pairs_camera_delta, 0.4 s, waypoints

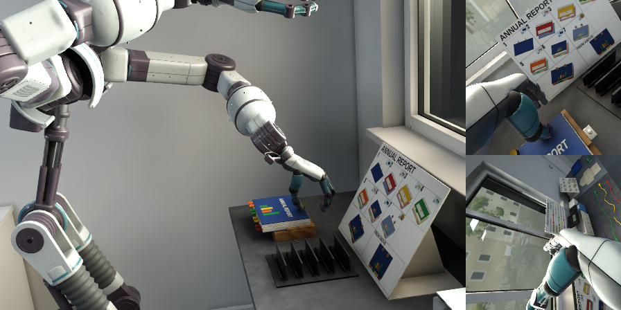R 126 -354 1151, 92 -19 34, 38 60 -70, 119, tips 21 -14 152, 30 130 154, 6 130 155. L 243 157 1698, 10 95 29, -99 8 10, 48, tips 21 -25 153, 34 -92 154, 9 -93 154. Base. Camera 740, -10 -95 -28

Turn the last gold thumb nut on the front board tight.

R: position x=+0 y=-1 z=+1 thumb thumb_x=+0 thumb_y=+0 thumb_z=+0 | L: position x=-5 y=-9 z=+34 rotation rx=-0.1 ry=+0.0 rz=+0.1 grip=+1 thumb thumb_x=-1 thumb_y=+2 thumb_z=+0 index index_x=+0 index_y=+0 index_z=+0 middle middle_x=+0 middle_y=+0 middle_z=+0 | base forward=+0 left=+0 turn_left=+0.0
